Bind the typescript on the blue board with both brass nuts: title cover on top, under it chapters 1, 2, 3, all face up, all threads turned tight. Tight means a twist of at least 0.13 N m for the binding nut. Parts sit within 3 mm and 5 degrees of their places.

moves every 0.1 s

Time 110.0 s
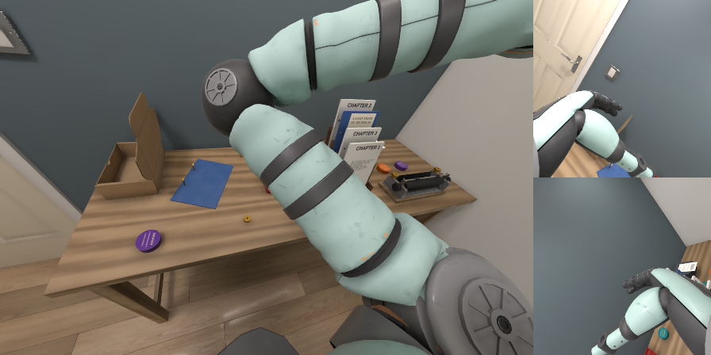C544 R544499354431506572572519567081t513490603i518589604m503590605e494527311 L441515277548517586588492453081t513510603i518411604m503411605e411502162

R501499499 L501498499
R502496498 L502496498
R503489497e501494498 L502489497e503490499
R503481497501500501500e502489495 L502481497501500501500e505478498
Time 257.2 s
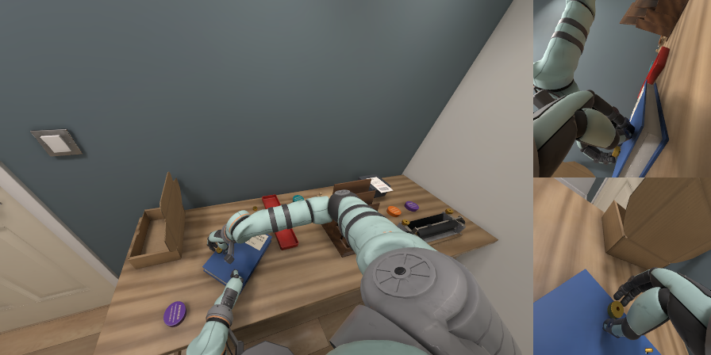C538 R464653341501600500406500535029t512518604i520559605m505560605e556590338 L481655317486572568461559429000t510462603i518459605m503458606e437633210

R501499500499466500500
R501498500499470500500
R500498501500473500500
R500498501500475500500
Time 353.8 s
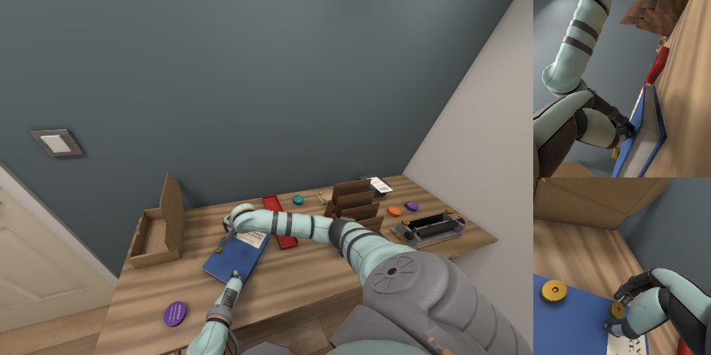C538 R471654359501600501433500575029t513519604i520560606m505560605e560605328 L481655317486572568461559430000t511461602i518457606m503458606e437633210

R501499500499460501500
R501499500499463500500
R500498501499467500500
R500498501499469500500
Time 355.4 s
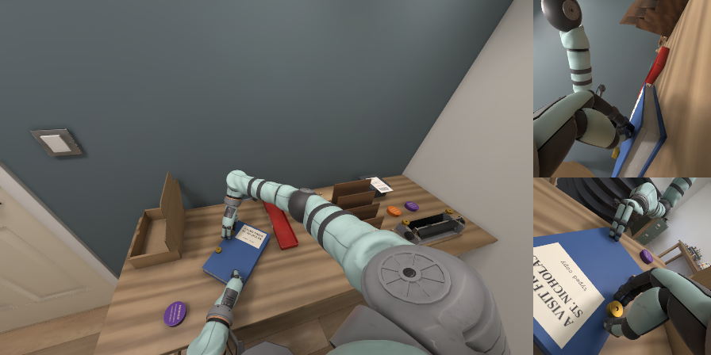C538 R471653359500600500467500405028t513519604i520560606m505560605e529590337 L481655317486572568461559430000t511461602i518457606m503458606e437633209

hold
hold
Rt500504500i500494499m500495500
hold
Ri500494500
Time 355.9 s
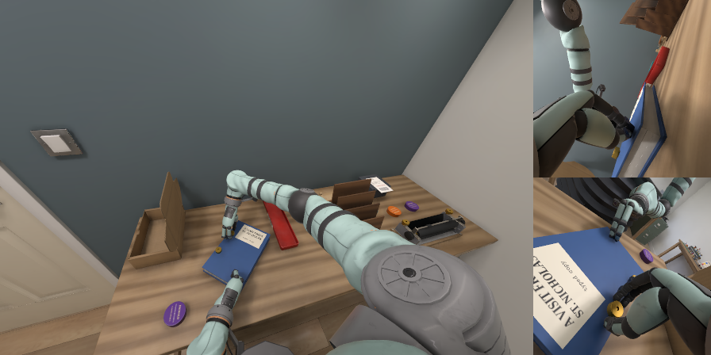C538 R471653359500600500467500406022t513521604i520556605m505557605e529590337 L481655317486572568461559430000t511461602i518457606m503458606e437633209

Rt500503500i500496500m500495500
Rt499503500i500501500m500495500
Rt499503500
Rt499500500i500498500m501500500
Rt501506498i500495499m500497498
Rt501510497i499492498m500495497
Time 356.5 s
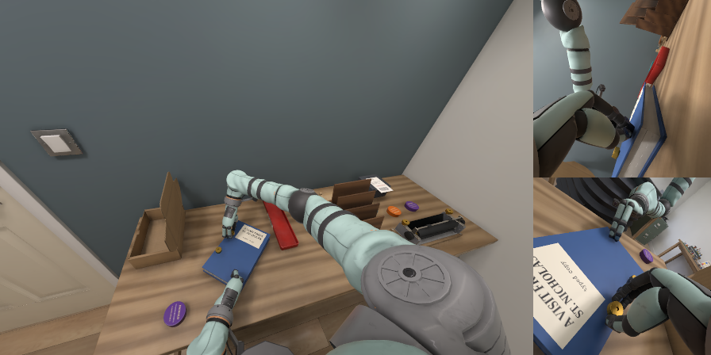C538 R471653359500600500467500406016t513525604i520553605m505553605e529590337 L481655317486572568461559430000t511460602i518457606m503458606e437633209

Rt501508498i499495499
R500499499500511500500t501509498i499495499
R500499499500530500500
R501499499500542500500t501510497i499494498m500495498
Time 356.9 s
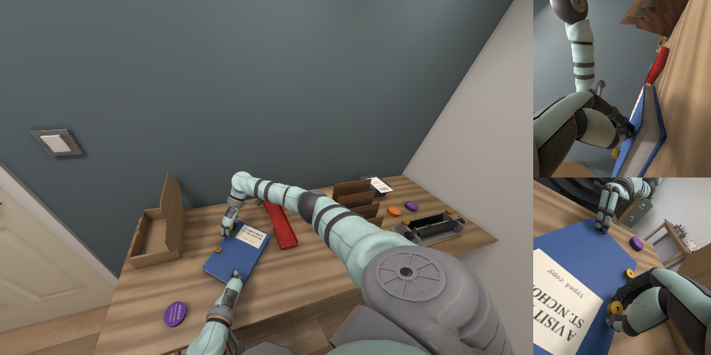C538 R471653359501600500441500419015t513525604i520553605m505552604e536591338 L481655317486572568461559430000t511460602i518457606m503458606e437633209

R501499499500546500500t501512496i499493498m500494498
R500499499500545501500t502514496
R500499499501543501500t503515496i499493498m499493498e537497498
R500499499500537501500
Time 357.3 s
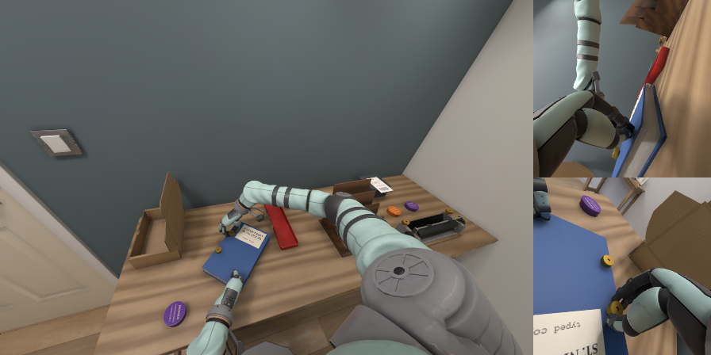C538 R471653359501600500404501472014t513525604i521552605m505552605e554592337 L481655317486572568461559430000t511461602i518457606m503458606e437633209

R500499499500528501500
R500499499500523500500
R500499499500522500500t502510497i499495498m501496498
R500499499500522500500
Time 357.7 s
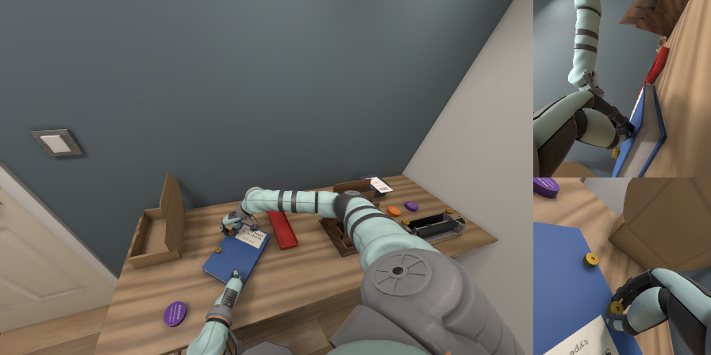C538 R471653359500600500400500508014t513525604i521552605m505552605e561590337 L481655317486572568461559430000t511461602i518457606m503458606e437633210

R500499499500523500500i498494498
R499499499500518501500t502512496i498493498m500494498
Rt502514496
R500498499500502500500t502513496
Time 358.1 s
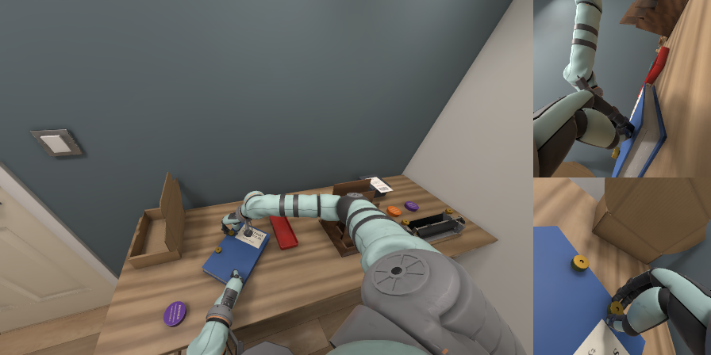C537 R471653359499600500404499528015t513525604i520552605m506552605e563591336 L481655317486572568461559430000t511461602i518457606m503458606e437633210

Rt502510497i499495499m499496498
hold
R500499499500499500500t501505499i500497499m500498499
R499499499500497500500t500501500i500500499m501500500
R499499499500491500500t500499500i500501500m501501500
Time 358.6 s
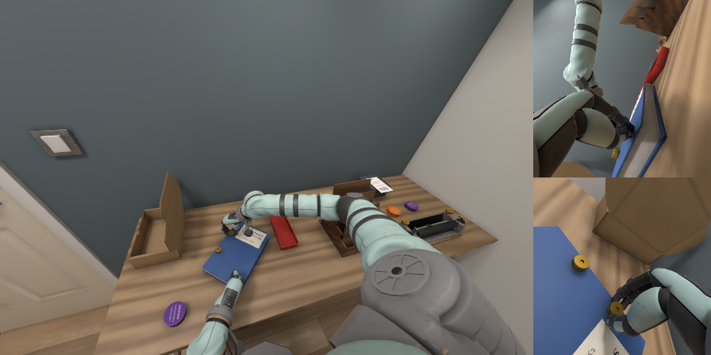C538 R471653359500600500404500526016t512524604i520552605m505553605e562591336 L481655317486572568461559430000t511461602i518457606m503458606e437633210

R499499498500483500500t500499500i500502500m500502500
R500499498500478499500t500498500i500503500m500503500
R500499499500475499500t500498500i500503500m500503500
R501499499500472500500t500496500i500505500m500505500
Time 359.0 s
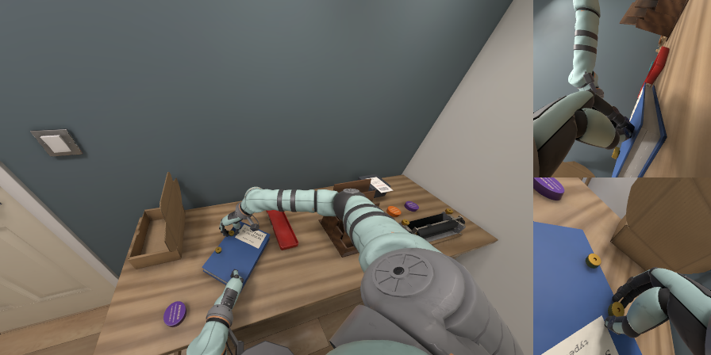C538 R471654359501600500400501496021t512522604i520555605m506556605e559589338 L481655317486572568461559430000t511461602i518457606m503458606e437633209

R501498499500467501500
R500498499500463500500i500503500
R500498500500460500500t500499500
R500498499500467500500
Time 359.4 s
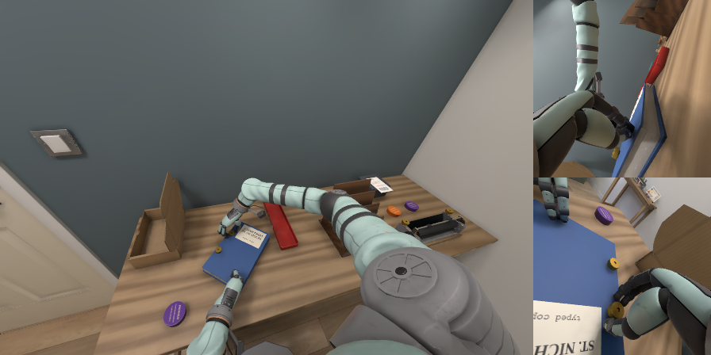C538 R471654359500600500417500445028t512519604i520559605m506559605e549591338 L481655317486572568461559430000t511461602i518457606m503458606e437633209

R499498499500484500500
hold
hold
hold
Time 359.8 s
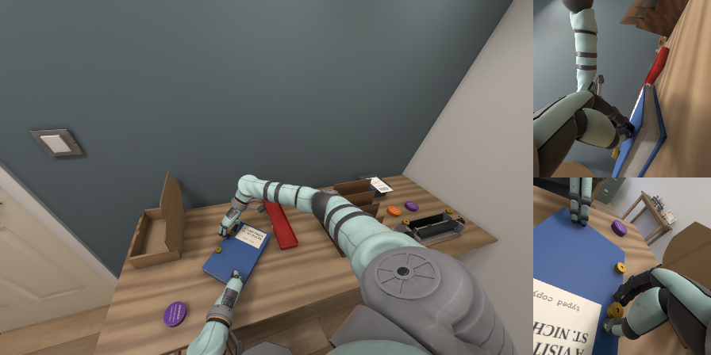C538 R471653359500600500425500434028t512519604i520559605m506560605e545591339 L481655317486572568461559430000t511461602i518457606m503458606e437633209

Rt500505500i500496500m500495500
hold
Rt500505500i500496500
Rt500504500i500496500m500495500
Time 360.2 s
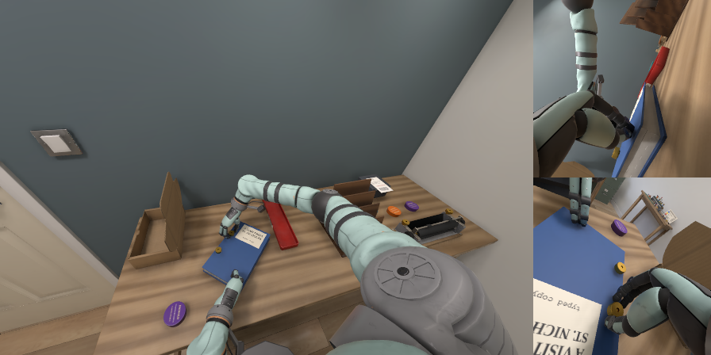C538 R471653359500600500425500434020t512523605i520555605m506555605e546591339 L481655317486572568461559430000t511461602i518457606m503458606e437633209

Rt500499500i500496500m500495500
Ri500496500m500495500
Ri500495500m500501500
Ri500495500
Rt501505499i499498499m500497499
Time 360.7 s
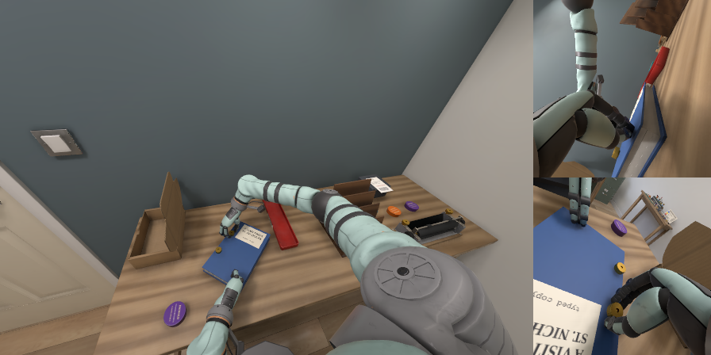C538 R471653359500600500425500434018t512521605i521551606m506554605e546591339 L481655317486572568461559430000t511461602i518457606m503458606e437633209

Rt502514497i498495498m499492498
hold
Rt501515496i499493498m499492497
R500499499500503500500t501517495i499491497m500491496
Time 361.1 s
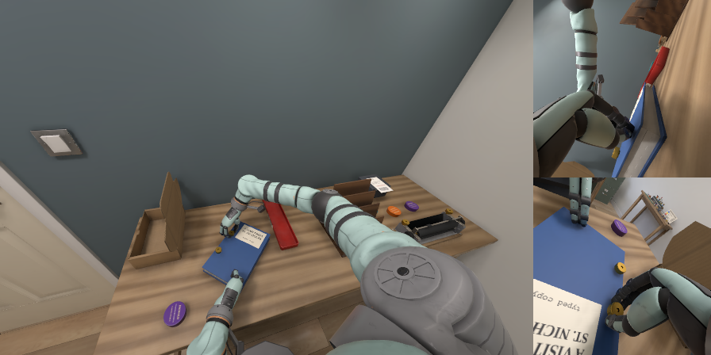C538 R471653359500600500425500434014t512524604i520551605m505551606e546591339 L481655317486572568461559430000t511461602i518457606m503458606e437633209

R500499499500509500500t502518494m500490495
R500499499500514500500
R500499499500515500500t503519493
R500498499500515500500t503518494
